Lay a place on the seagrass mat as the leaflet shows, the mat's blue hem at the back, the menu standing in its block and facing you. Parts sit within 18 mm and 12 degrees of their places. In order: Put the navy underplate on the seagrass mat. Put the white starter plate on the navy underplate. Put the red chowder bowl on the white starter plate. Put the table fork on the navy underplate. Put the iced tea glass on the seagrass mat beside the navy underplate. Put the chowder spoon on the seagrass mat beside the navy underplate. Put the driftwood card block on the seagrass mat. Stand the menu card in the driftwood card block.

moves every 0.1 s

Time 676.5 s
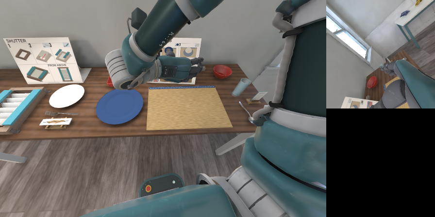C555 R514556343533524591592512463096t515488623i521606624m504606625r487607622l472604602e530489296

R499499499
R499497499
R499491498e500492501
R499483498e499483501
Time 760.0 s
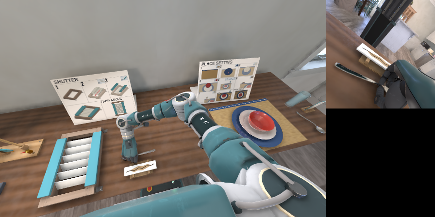C555 R458671284504597476518476405000t518535606i519552607m506543572r490540564l479539557e520595319

Ri501496498m500500497r500500497l501500497
Rm500500497r500500497
Rm500500497r500500497l500500498
Rm500500497r500500497l500500498
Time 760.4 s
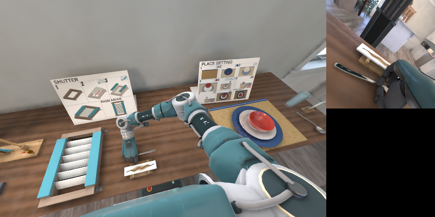C555 R458672284504597476518476405000t518535606i520552607m506543568r490540560l479539554e520595319

hold
Rt500504498i500496498m500500497r500501498l500501498
hold
R500494499
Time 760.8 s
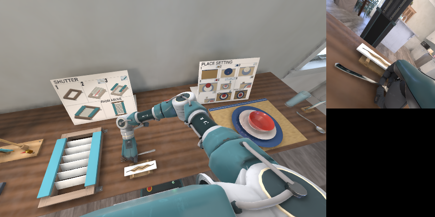C555 R458671284504597476518476405000t517535605i519552607m506543565r491541558l479540552e520595319

R500483499m500501498r499501498l500501499
R503474501500503500500
R508473504500510500500t501504499i501496498l500501499
R516478509500518500500t500502500i500499500m500501500r500502500l500501500
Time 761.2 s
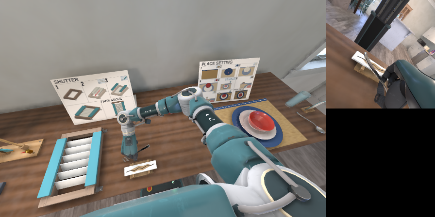C555 R460662286502597476510476403000t518538605i520549606m506544563r490541556l478541551e526591322

R523486513500525500500m500500501r500501501
R527491517499529500500t500501500m500500502r500500502l500500502
R528493520499531500500m500499503r500499502l501499502
R529493524500531500500m500500503r500499502l501499502
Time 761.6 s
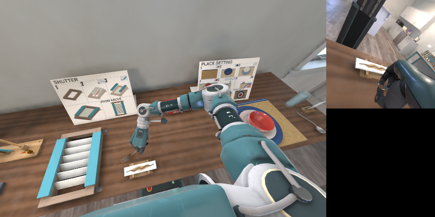C555 R469659292494597476476476406000t517538605i520549607m506544565r490542558l478541553e549588323

R530493527500531500500m500500503r500500502l501499502
R531492531500531500500
R533493535500531500500
R535493538500530500500t500502500
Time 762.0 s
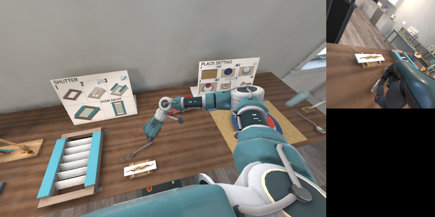C555 R483655307484597482434476428000t517538605i520549607m506544567r490542560l479540555e573583317

R536493540500529500500
R530494533500524500500t501503499i501498499m500500499r500500499l500500499
R516497518t501503498i501497498m500500498r500500498l500501499
Rt501504498m500500497l500501498
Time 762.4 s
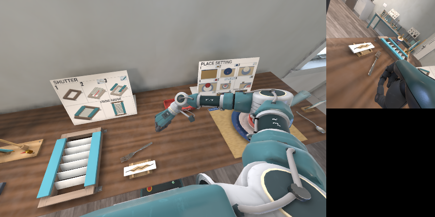C555 R492654319480597486418476448000t518538605i520549607m506544566r490542559l478541554e587580309

Ri500497498r500501498l500501498
R498500497500499500500t500503499
R495500492500494500500t500499500i499503500m500500502r500500501l501499501
R488501484501487499500t500493501i498512501m500500507r500498505l501497503
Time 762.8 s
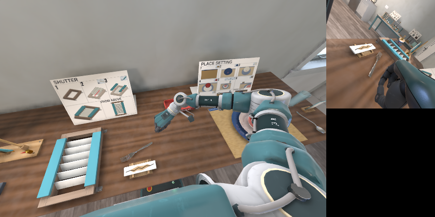C555 R491654317480597485421475444000t517538605i519551607m507544566r490542558l479541553e586580309

R481501477501480499500t500491501i498516501m500500506r500498507l500499504
R476502472501476499500t500490502i498513501m500500503r500499506l500499503
R474502470501473499500t500494501m500500502r500500504l500500502
R473502469502471499500t500497500m500500504l500500502
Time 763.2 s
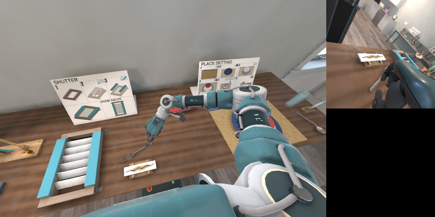C555 R482655306487597481444477420012t517528607i517566608m507544571r490540565l479539557e574582316

R474502471502471499500
R475502473501471499500l500500502
R476501477500471500500
R476500480500471500500
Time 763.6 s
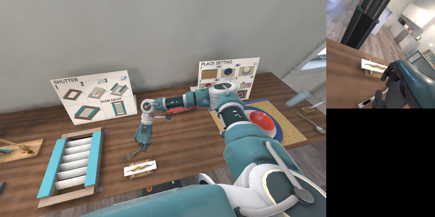C555 R473655296495598479481478404013t517527607i517566608m507544574r490540566l478539559e554585323

R476500484500471499500l501500501
R475500487500470499500
R474500490499471499500
R474500492499471499500
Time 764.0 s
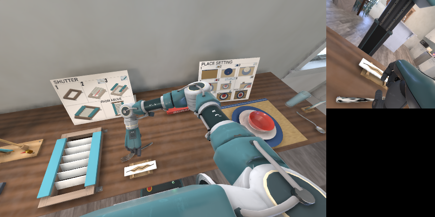C555 R464655291505597478520477405013t517527607i517566608m507544574r490540566l479539560e531586324

R475503494499472499500
R478508496499475499500e448509485
R483517497500481499500e462519481
R489523498500488500500e476523482
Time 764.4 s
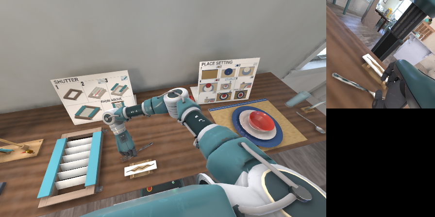C555 R457660290512597479549476416013t517527607i517566608m507544574r490540566l479539560e511590319

R496521499e489519487
R500513500e497512493
R500506499e500506496
Re499503498
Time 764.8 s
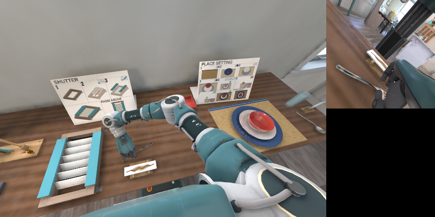C555 R456665290513597479551476417013t517527607i517566608m507544574r490540566l479539560e508596315

hold
hold
R501500499
R502502499500499500500
R502503499e501507497
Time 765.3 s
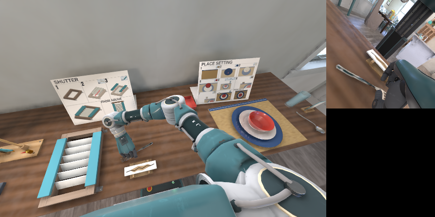C555 R456666290513597480551476418013t517527607i517566608m507544574r490540566l479539560e509596315

R502504498e502511495
R502505498e503511495
R502505498e501509496
R501505499e500508496
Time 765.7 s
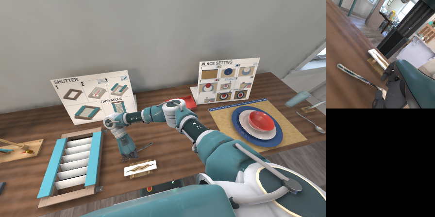C555 R457667289513597479552476418013t517527607i517566608m507544574r490540566l479539560e510600313

R500504500e500508495
R500505499e499507495
R500505499e498505496
R500504499e498503498
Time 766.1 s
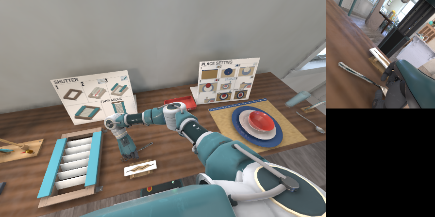C555 R457669289513597480552476418013t517527607i517566608m507544574r490540566l479539560e510603312

R500504499
R500504499
R500504499
R500503499
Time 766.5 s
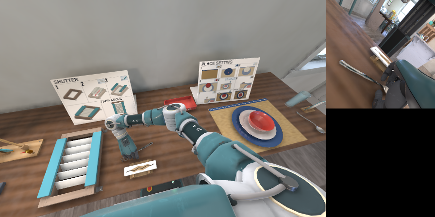C555 R457671289513597479552476418013t517527606i517566608m507544574r490540566l479539560e510603311

R500500499
hold
hold
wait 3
Rt500501500i500498500
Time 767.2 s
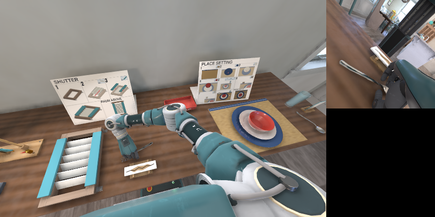C555 R457671289513597480552476418013t517527606i517566608m507544574r490540566l479539560e510603311

R500501499t500505500i501495500
R500502499i501495500
R500503499i501495500
Rt500503500i500495500
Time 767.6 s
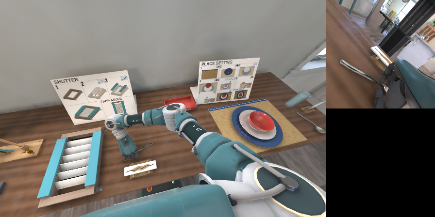C555 R457671290512597480552476418006t517531607i518561608m507544574r490540566l479539560e510603311

Ri500495500
Rt500503500i500495500
Rt500504500i501494500
Rt500504499i501494499
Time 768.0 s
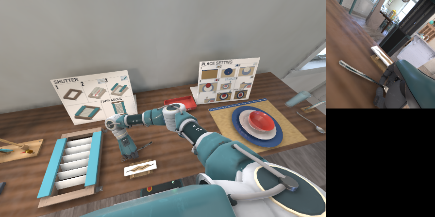C555 R457671290512597480552477418001t517533607i519555609m507544574r490540566l479539560e510603311

Rt501504499
Rt500500499i500499499
Rt501502498i501497498m500500498r500500499l500500499
Rt501503498i501496497m500500497r500500497l500500497
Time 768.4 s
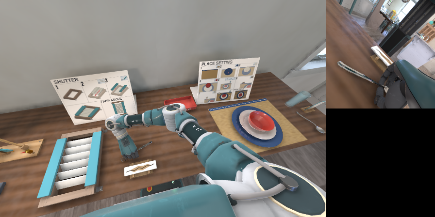C555 R457671289512597480552476418000t517535606i519553608m507544573r490540566l479539559e510603311

Rm500500497
Rt500504499i500495498m500500497r500500497l501500497
Rm500500497r500500497l501501498
Rm500500497l501501498
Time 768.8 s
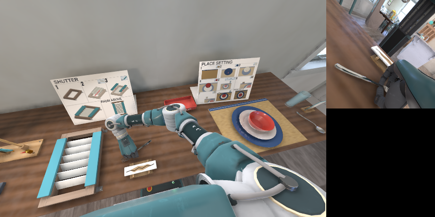C555 R457672289513597480552476418000t517535606i519551608m507544569r490540562l479540555e509603311

Rt501505498i501496498m500500497r500500497l500500498
hold
Rm500500497r500500497l500500498
hold
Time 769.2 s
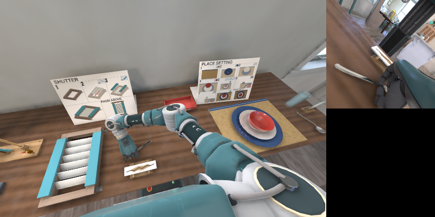C555 R457672289513597480552476418000t517535606i520551608m507544567r491540559l479540554e510603311

R500494499m500500497r499501498l500501498
R500484499
R503476500500503500500
R509473500500509500500t500504499i500496498m500501499r500501499l500501499
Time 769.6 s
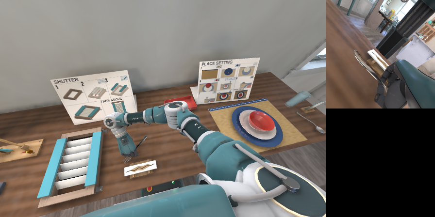C555 R458665290512597479550476417000t518538605i520549606m507544564r490541557l479541552e512602313

R517478501500517500500i500497499
R524486502500524500500r500501499
R529493503499528500500r500501499
R530495504499530500500t501504498
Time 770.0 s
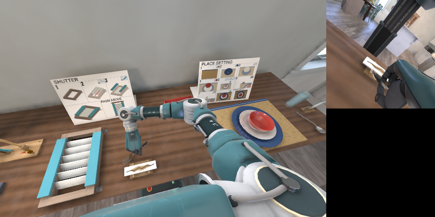C555 R467660291505597476519476405000t517538606i520549607m507545563r490542556l478541551e530601317

R529495507500530500500t500503499i500499499r500501500
R529494510500530500500m500500501r500500501l500500501
R529494515500530500500i500498499m500500502
R529495519500530500500
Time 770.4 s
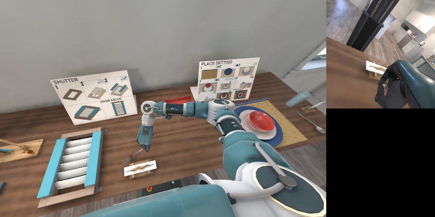C555 R478657296495597477478476405000t517539606i519550607m507545564r490542557l478541552e556601315

R529495522500529501500t501503498i501497498
R529494525500530501500m500500499
R531494529500530500500t501504498r500501499
R532495531500529500500i500497498l500500499
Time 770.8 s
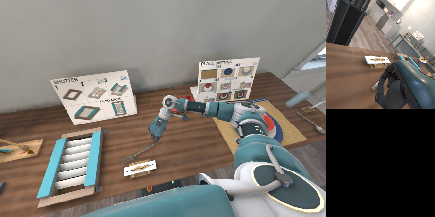C555 R490655307486597481442476422000t517539605i520550607m507545564r490543557l478542552e578596308

R521497521500519500500m500500499
R508499508
hold
R498500499500500500500
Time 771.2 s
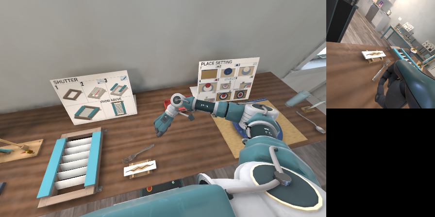C555 R494655312484597482433476430000t517539605i520550607m507545563r490543556l478541551e585594304

R495500494500496500500t500502499i500500499m500500501r500500501l501500501
R490500488500490500500t500495500i499508500m500499505r500498504l501498503
R480499480500482500500t500490501i498516501m499499509r500498508l501498507
R473499474501476500500t500490500i498515501m499499506r500499504l501498507
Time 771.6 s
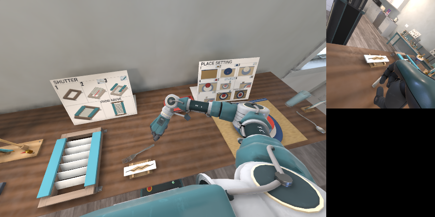C555 R488655306486597479446475420005t517532606i518561607m506544570r490541562l479539556e579596307

R468500470501471501500t500492501r500500502
R467500470500469501500m500500502r500500502l500500502
R467500473500468500500m500500504l500500501
R467500476500468499500
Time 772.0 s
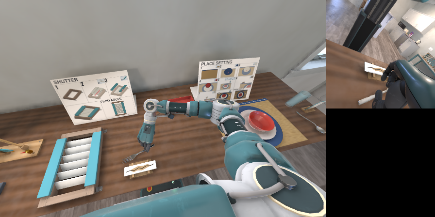C555 R476655295495597476485475404013t517527606i517567608m506543573r490541564l479539559e559600315

R468500480500469499500m500500502r500500502
R469500484500469499500
R470502488501469500500r500499501
R470505490501469500500
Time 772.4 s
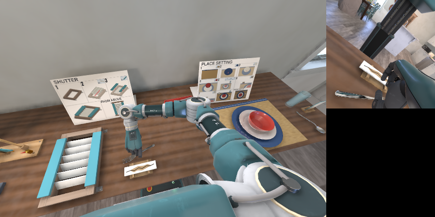C555 R466655289505597476522475406013t517527606i517567608m506543574r490541566l479539559e533600318

R475513492501474499500
R481522494501481499500
R490523496501489499500
R496518498500495500500
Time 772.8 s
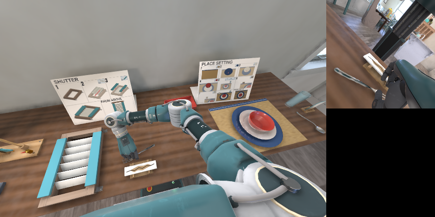C555 R459663287513597479548476416013t517527606i517567608m506543574r490540566l479539559e515601315

R500510499
hold
hold
hold
R500500499
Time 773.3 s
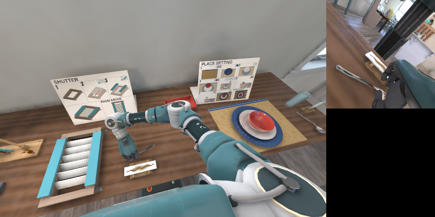C555 R459665287512597479549476416013t517527606i517567608m506543574r490540566l479539559e514602314

R500502499
R501504498501499500500
R502505498
R502505497500499500500
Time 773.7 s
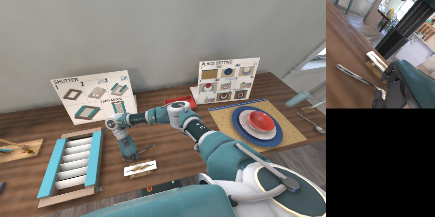C555 R459666287512597480549476416013t517527606i517567608m506543574r490540566l479539559e514602313

R501505498500499500500
R500505499
R499505499
R500505499
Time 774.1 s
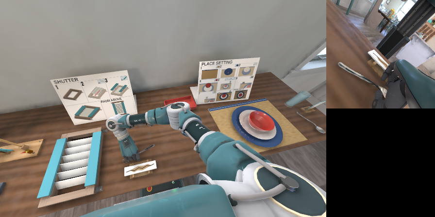C555 R459668287512597480550476417013t517527606i517567608m506543574r490540566l479539559e514603313

R500504499
R500504499
R500504499
R500504499
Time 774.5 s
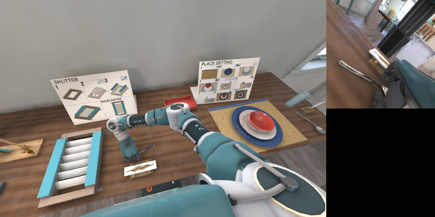C555 R459670287512597480550476417013t517527606i517567608m506543574r490540566l479539559e513604312

R500504499
R500504499
R500500499
hold
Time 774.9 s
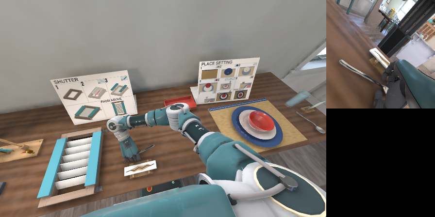C555 R459671287512597480550477417013t518527606i517567608m506543574r490540566l479539559e513604312

Rt500501500
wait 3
Rt500501500i500499500
R500501499t500505500i501495500
R500502499
R500503499i500495500
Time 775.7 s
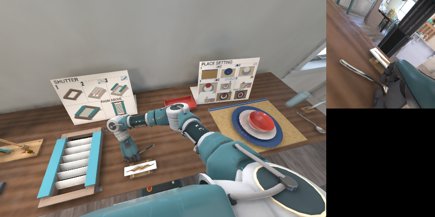C555 R459671287512597480550477417008t517530607i518563608m506543574r490540566l479539559e513604312

Ri500495500
Rt500502500i500495500
Rt500503500i501495500
Rt500504500i501495500
